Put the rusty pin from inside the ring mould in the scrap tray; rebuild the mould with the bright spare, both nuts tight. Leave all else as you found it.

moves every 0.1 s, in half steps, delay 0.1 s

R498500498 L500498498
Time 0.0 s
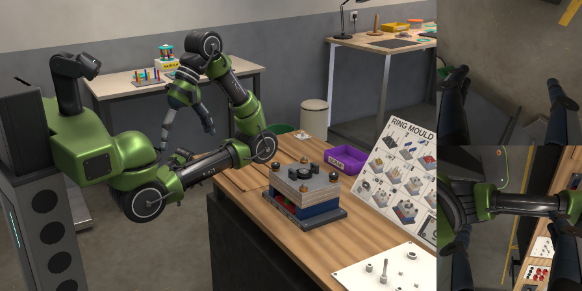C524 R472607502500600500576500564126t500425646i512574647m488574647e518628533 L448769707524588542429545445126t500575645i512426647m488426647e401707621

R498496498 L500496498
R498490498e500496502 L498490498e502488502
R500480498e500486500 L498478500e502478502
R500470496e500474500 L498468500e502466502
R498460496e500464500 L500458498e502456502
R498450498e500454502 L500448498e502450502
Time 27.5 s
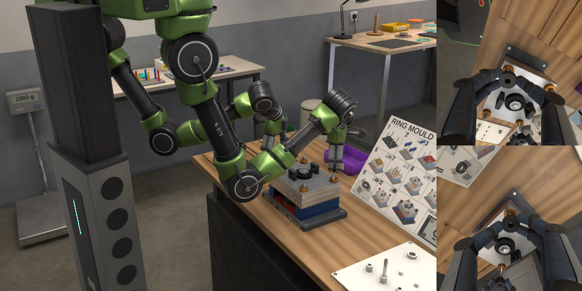C524 R581654545500600500476500403020t500482644i512520647m488519646e505642506 L537654569500600500569500573021t500519645i512481646m488480646e448636571

R516502425500512500500 L454504571498456500500
R519538403500516500500 L443538591498444500500
R518568395500516500500 L439564601500438500500
R514596397500516500500 L443590599502438502500
R513612409498514498500t500513496i500486496m500487496 L449606591502442502500i500510497m500513496
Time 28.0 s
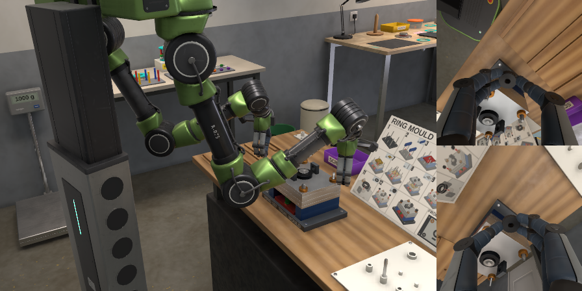C524 R585662525499600501465501406020t500482644i512520647m488519646e501644500 L526662588500600499534501594021t500518645i512481646m488480646e441639578

R508624425498512498500t500515495i500485495m500486495 L460620576502452500500
R505628444498508498500t500517493i500484494m500485494 L469626560502462500500
R500616464 L478614539500476500500t500486495i500512496m500514495
R499596480 L487594521500486500500t500484494i500513496m500515495
R498568492500502498500m500486495 L492566508t500483493i500514495m500516494
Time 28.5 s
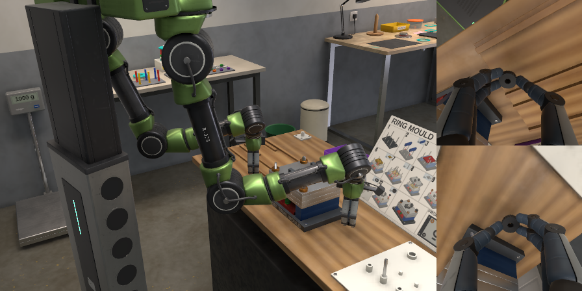C524 R586688514499600500460500408020t500482645i512519646m488518646e494645497 L521687601500600499508501600020t500519645i512482646m488480646e434642581

R498544498 L494544502
R498522500 L496522500t500485495i500511496m500514495
Lt500489496i500509497m500511496
L498502500
hold
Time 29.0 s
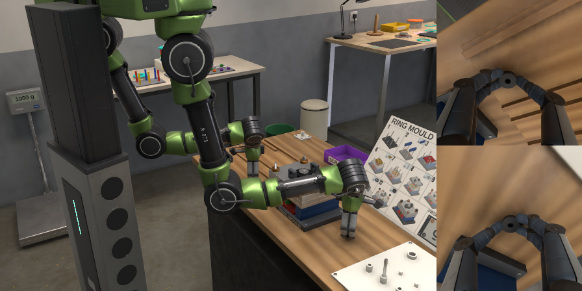C524 R586694513500600500459500409020t500482645i512519646m488518646e493646497 L520693601500600500507500600020t500519645i512482646m488481646e433642581

hold
hold
R498498500t500513495i500489496m500489496 L498498500t500491498i500507498m500508498
R498496500t500504499i500496499m500496499 L498496500t500497499i500502499m500503499
Rt500499500i500501500m500501500 Lt500501500i500499500m500499500
R498494500t500498500i500502500m500502500 L498494500t500502500i500498500m500498500
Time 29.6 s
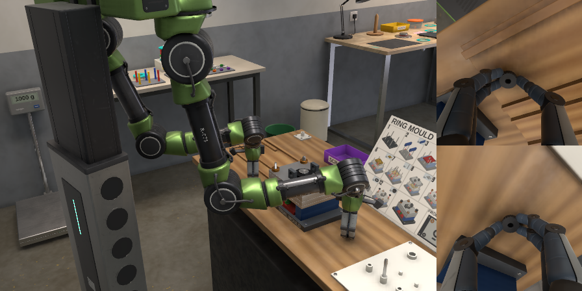C524 R586694513500600500459500409021t500481645i512520646m488518646e493646497 L520693601500600500507500600022t500520645i512481646m488480646e433642581

R498488500t500497500i500503500m500503500 L498484500t500503500i500497500m500497500
R496480500t500496500i500504500m500504500 L498470500t500504500i500496500m500496500
R496476500t500494500i500505500m500506500 L498454498t500512500i500487500m500487500
R498474500i500503500 L500442496500502500500t500520500i500480500m500480500
R498468500 L504430492500506500500t500526500i500474500m500475500
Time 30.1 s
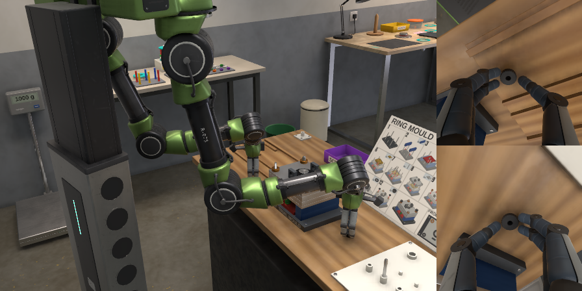C524 R586691513500600500459500409032t500475645i512525647m488524646e493646497 L521688601500600500507500600038t500528645i512473646m488472647e434642581

R496460500 L509418487500512500500t500528500i500472500m500472500
R494452498 L515412479498518502500t500525500i500474500m500475500
R492444498 L520410471498522502500
R490436497 L528416460498528502500
R486432497 L534420454498532502500
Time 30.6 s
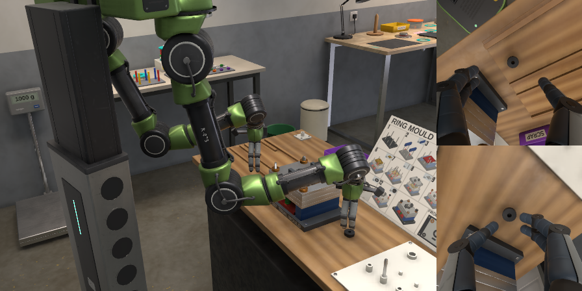C524 R585681513500600500460500409036t500473645i512526647m488526646e494645497 L524670597499600499519501598108t500563646i512438647m488437647e439640580

R484430495 L541428448496538502500
R482430495 L545434443496540502500
R484434495 L549442441496544502500
R484440497 L553450437496544502500
R486448497 L557458435496546500500
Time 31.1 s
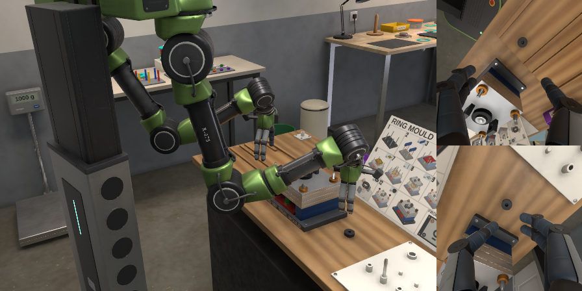C524 R583668512501600500460501409036t500473645i512526647m488526646e495645497 L532657586497600498544503590111t500565646i512436647m488436647e448636577

R488458497 L560466433496546500500
R492472498 L560476431496548500500
L562482430496548500500
L564492430496546500500
R496498500 L564502432496544500500
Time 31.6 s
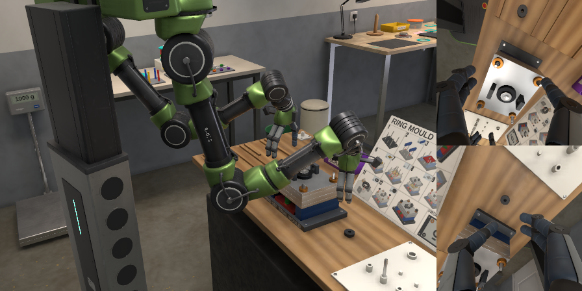C524 R581660512500600500459500409036t500473645i512526647m488526646e497645497 L546650571494600497572506569111t500565646i512436647m488436647e458629572

L559514439496540498500
L549524449496532498500
L534532464498522498500
L521536479498514498500
L507536490
